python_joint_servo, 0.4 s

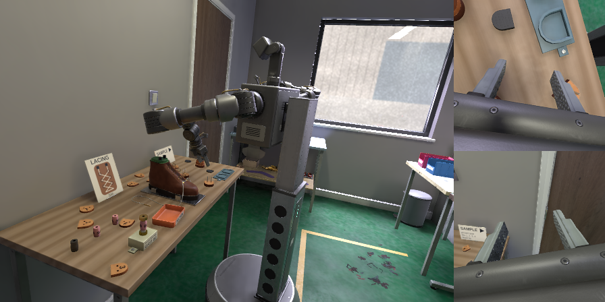R joints 65 108 -46 139 -25 -9 -82, 458 -424 501, 93 30 -22, 35 -90 25, 68. L joints 71 30 -90 118 -63 -7 -118, 380 61 96, -16 -44 -88, -94 34 0, 67. Torso joints 805. Base. Camera -401 1191 544, 47 -84 -26, -85 -51 9
right.servo_j([1.143, 1.878, -0.810, 2.422, -0.437, -0.160, -1.435])
right.gripper.move(0.068)
left.servo_j([1.240, 0.515, -1.567, 2.052, -1.106, -0.124, -2.055])
left.gripper.move(0.067)
torso.move(0.805)
base.move(0.000, 0.000, 0.000)

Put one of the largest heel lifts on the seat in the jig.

right.servo_j([1.071, 1.479, -0.653, 2.317, -0.795, -0.123, -1.490])
left.servo_j([1.247, 0.690, -1.498, 2.064, -1.064, -0.143, -1.905])
left.gripper.move(0.079)
